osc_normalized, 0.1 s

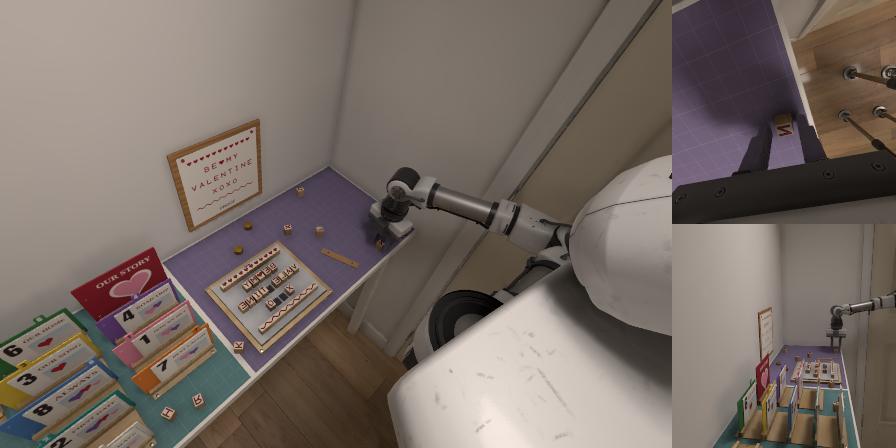R 605 -223 28, 0 0 -100, -99 -16 0, 32. Base. Camera 218 287 780, 50 -43 -75, -52 -85 14

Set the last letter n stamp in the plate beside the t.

[0.000, -0.001, -0.002, 0.000, 0.000, 0.000, 1.00, 0.000, 0.000, 0.000]
